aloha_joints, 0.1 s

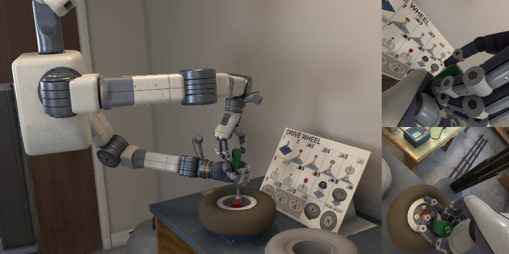R joints 89 10 -99 64 104 -95 -143, 585 -47 1108, 33 9 -94, -90 -27 -34, 37, tips 15 22 124, 21 74 126, 3 74 126, -12 70 122, -27 72 110. L joints 24 12 -49 80 -43 -4 160, 599 -104 1053, 22 -97 -3, -97 -22 5, 11, tips 15 -7 124, 20 -31 83, 5 -33 82, -9 -30 79, -18 -33 71. Torso joints 881. Base. Camera 86 -1429 1562, 24 94 -24, 96 -26 -6
[0.417, 0.202, -0.858, 1.395, -0.750, -0.072, 2.788, 0.11, 0.015, -0.007, 0.124, 0.020, -0.031, 0.083, 0.005, -0.033, 0.082, -0.009, -0.030, 0.079, -0.018, -0.033, 0.071, 1.562, 0.180, -1.736, 1.124, 1.812, -1.656, -2.497, 0.39, 0.015, 0.022, 0.124, 0.021, 0.074, 0.126, 0.003, 0.074, 0.126, -0.012, 0.070, 0.122, -0.027, 0.072, 0.110, 0.881, 0.000, 0.000, 0.000]

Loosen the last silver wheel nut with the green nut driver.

[0.416, 0.200, -0.856, 1.394, -0.752, -0.070, 2.787, 0.11, 0.015, -0.006, 0.124, 0.019, -0.032, 0.083, 0.005, -0.033, 0.082, -0.009, -0.031, 0.078, -0.017, -0.033, 0.072, 1.551, 0.205, -1.720, 1.109, 1.889, -1.558, -2.034, 0.42, 0.015, 0.019, 0.124, 0.021, 0.074, 0.126, 0.004, 0.074, 0.126, -0.012, 0.074, 0.122, -0.027, 0.076, 0.110, 0.881, 0.000, 0.000, 0.000]
